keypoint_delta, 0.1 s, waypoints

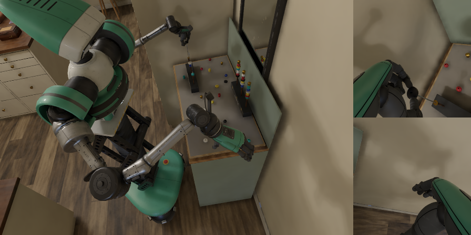R 92 707 391, 0 100 0, 97 0 -23, 96, tips 15 -12 123, 21 106 124, 4 106 125, -13 107 122, -28 104 102. L -58 827 1230, 2 100 2, -45 2 -89, 11, tips 17 -27 107, 18 -62 108, 6 -44 70, -10 -40 62, -21 -40 56. Base. Camera 1865, -11 78 61, 99 14 0

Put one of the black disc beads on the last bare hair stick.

R500500500 L500511498503500507499499499t500499499i500501499m500500501r500500501l500500500 B500500500
